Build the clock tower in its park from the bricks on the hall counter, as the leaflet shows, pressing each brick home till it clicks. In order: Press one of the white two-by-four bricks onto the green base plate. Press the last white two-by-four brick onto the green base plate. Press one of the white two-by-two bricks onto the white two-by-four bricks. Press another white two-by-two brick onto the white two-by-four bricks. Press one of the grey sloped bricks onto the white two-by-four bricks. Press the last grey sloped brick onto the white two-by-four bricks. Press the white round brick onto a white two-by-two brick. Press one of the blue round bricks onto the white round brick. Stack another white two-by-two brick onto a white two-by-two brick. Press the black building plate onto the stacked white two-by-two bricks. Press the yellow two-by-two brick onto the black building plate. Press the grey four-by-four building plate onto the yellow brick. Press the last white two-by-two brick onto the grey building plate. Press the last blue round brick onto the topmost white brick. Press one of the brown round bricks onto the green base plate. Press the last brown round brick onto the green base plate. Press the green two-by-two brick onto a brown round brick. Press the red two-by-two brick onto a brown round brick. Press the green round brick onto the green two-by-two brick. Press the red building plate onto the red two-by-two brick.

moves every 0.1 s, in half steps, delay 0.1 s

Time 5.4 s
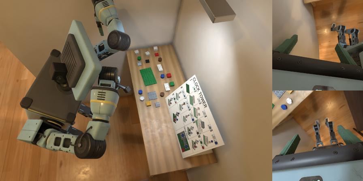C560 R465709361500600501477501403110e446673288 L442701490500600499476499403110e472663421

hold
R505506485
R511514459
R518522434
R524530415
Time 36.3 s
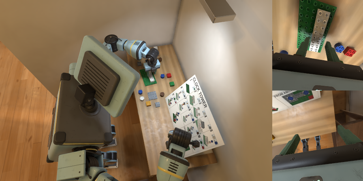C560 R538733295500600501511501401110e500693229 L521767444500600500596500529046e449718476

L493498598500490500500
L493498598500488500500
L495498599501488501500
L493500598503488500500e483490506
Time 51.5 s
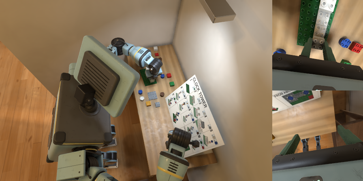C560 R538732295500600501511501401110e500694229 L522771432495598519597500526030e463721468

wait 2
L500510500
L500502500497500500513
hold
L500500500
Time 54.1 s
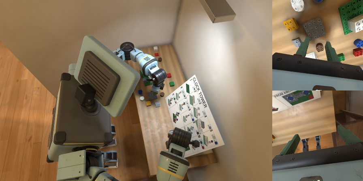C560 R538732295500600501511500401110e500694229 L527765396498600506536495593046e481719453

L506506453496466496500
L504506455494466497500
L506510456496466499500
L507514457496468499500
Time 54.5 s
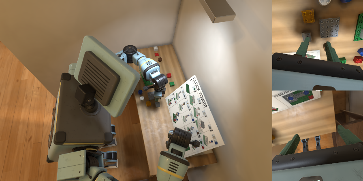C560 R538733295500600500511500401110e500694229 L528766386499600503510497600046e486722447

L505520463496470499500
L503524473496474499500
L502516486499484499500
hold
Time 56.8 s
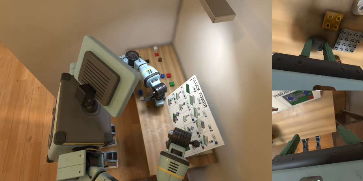C560 R538733295500600501511500401110e500694229 L529779379500600500487500599031e486729444

hold
hold
L500478500500502500500
L500454500500508500500
L500438500500518500500e507464498
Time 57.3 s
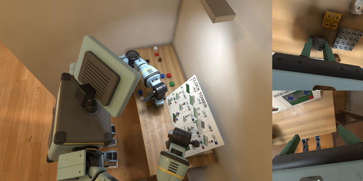C560 R538733295500600501511500401110e500694229 L529776379501600500489500599031e487728444

L499434501501528501500e506460500
L498434511500534500500e499460510
L495442526500536500500e492470517
L493456545500534500500e480480530
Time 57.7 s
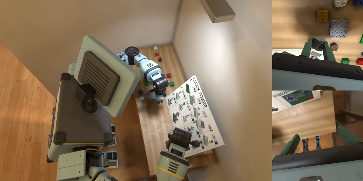C560 R538733295500600501511501401110e500694229 L528760382501600500515500599031e486718446

L492474561501534501500
L491492568501534501500
L489502570500534500500
L489506570500534500500
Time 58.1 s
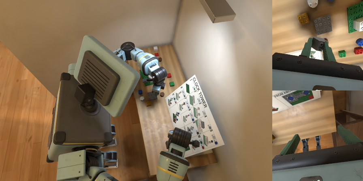C560 R538733295500600501511501401110e500693229 L526757396500600500540500592031e479717456

L488508568501534501500
L488508568501534501500
L491506568500532500500
L489506570500534500500
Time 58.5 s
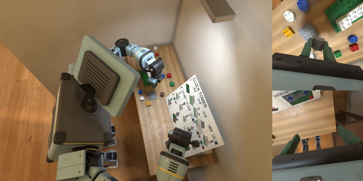C560 R538733295500600501511501401110e500693229 L524759412500600500562500578031e469718464

L489506570500534500500
L489506570501534499500
L491506568501534499500
L489508570501534501500
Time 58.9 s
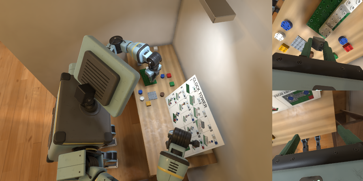C560 R538733295500600501511501401110e500693229 L521760427500600500580500559031e459718471

L489508570501534501500
L489510570500534500500
L491514565501534499500
L493524548501530499500
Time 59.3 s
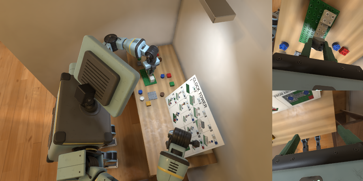C560 R538733295500600501511501401110e500693229 L519762442500600500593500537031e450718475

L495534531501524501500
L498534514501514501500
L499528504500504500500e496502502
L499516501e494494503
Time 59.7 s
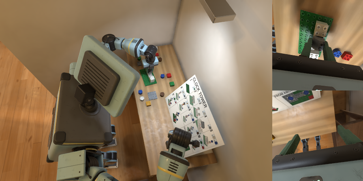C560 R538733295500600501511501401110e500694229 L518769446500600500597500525031e447719476

L500504500e500498500
hold
hold
L500504503
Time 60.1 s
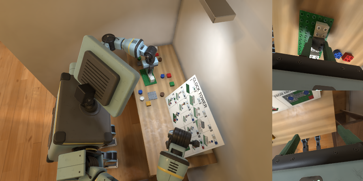C560 R538733295500600501511501401110e500693229 L518770446500600500597500526031e447719476

L502506504
L500506503
L500506500
L500508500
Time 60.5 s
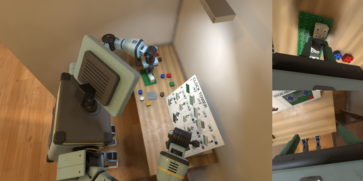C560 R538733295500600501511500401110e500693229 L518771447500600500597500526031e447719476

L500508500
L500510500
L500514500
L500518500
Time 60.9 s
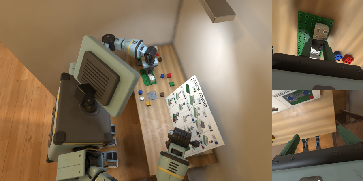C560 R538732295500600501511501401110e500693229 L518772447500600500597500526031e447719476

L500522500
L500520500
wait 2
L499510501
L499504501500500500512
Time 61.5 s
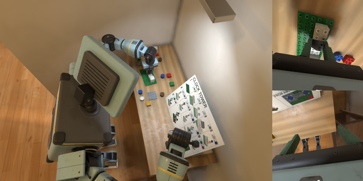C560 R537733294500600501511501401110e500693229 L518773447500600500597500526031e447720476

L499502501
hold
hold
L500496500
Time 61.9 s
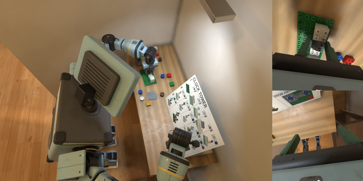C560 R538733295500600501511500401110e500693229 L518773447500600500597500526043e446720477

L500476500
L500458500500496500500
L495462506500484500500
L491476513500472500503
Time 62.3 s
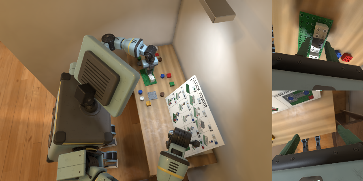C560 R538732295500600501511501401110e500693229 L518767447500600500596500529043e446718477

L486488520500466500500
L484496523500464500500
L484500523499464501500
L482500525499464501500
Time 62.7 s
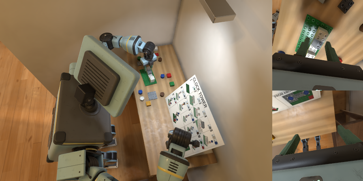C560 R538733295500600501511501401110e500693229 L515765452500600500585500552046e442717478

L482500525500464500500
L484502523500466500500
L484502523500466500500
L482502525500464500500
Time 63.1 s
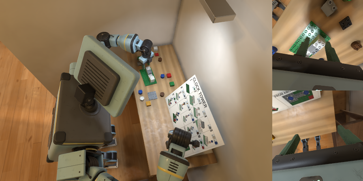C560 R538733295500600501511501401110e500693229 L511765457500600500568500573046e437716480

L482502522500466500500
L484504523500466500500
L482504525500464500500
L482502525500464500500
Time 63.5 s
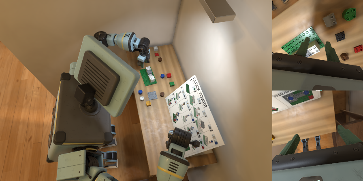C560 R538733295500600501511501401110e500693229 L507766462500600500546500589046e431716481

L484502523500466500500
L484504523500466500500
L484506523500464500500
L482508525500464500500
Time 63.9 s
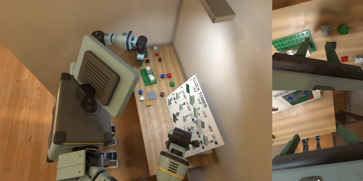C560 R538733295500600501511501401110e500693229 L503766467500600500520500598046e427715481

L484510523500466500500
L484512520500466500500
L486516517500468500500
L491520513500470500500
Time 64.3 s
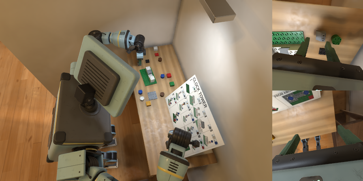C560 R538733295500600501511501401110e500693229 L500769472500600500493500600046e423714482

L496514507500482500500
hold
hold
hold
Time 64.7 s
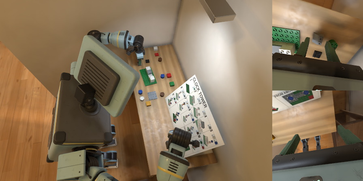C560 R538733295500600501511501401110e500693229 L499771473500600500482500598046e422714482

L500516500
L500534500
L501538501
L501532501
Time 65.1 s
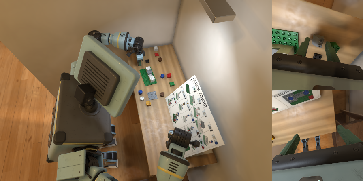C560 R538733295500600501511500401110e500693229 L499777474500600500482500598046e422715482

L500518500
hold
hold
L500500500500500500460
L500500500500500500460
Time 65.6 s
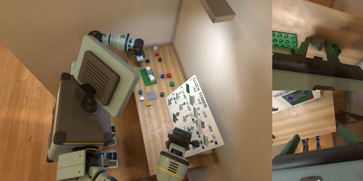C560 R538733295500600501511500401110e500693229 L499779474500600500482500598046e423716482

L500500500500500500460
hold
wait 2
L500500500500500500465
hold
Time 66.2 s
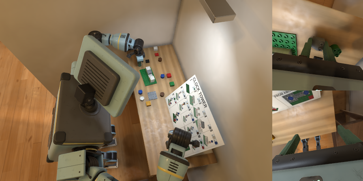C560 R538733295500600501511500401110e500693229 L499779474500600500482500598031e423716482

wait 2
L500480500500504500500
L500460500500510500500
L503456494500522500500
L507462490500532500500
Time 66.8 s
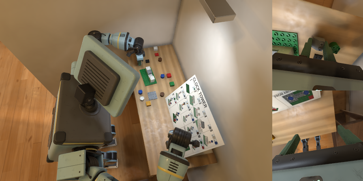C560 R538733295500600501511500401110e500693229 L499773473500600500488500599031e422715482

L514470480500536500500
L518478473500536500500
L519484468500536500500e525500499
L520488467500536500500e527498498
